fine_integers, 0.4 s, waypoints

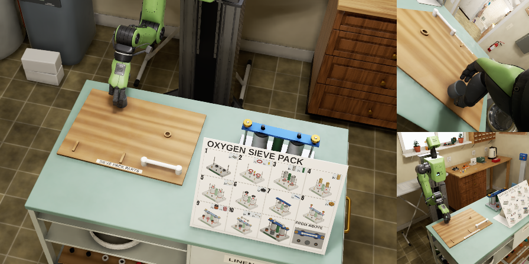R 510 -169 52, 2 -14 -99, 99 16 0, 52, tips 15 13 124, 23 80 126, 7 80 125, -10 40 66. Base. Camera 1725 431 1500, -61 -15 -78, -29 96 4
51029,-16915,5177,19690,23047,-1336,5197,1502,1330,12439,2337,8043,12559,661,8010,12507,-980,3996,6612,0,0,0

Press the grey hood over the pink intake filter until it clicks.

51031,-16898,4382,19688,23030,-1337,4933,1506,1632,12440,2336,7802,12560,660,7762,12505,-983,3998,6585,3,0,-6
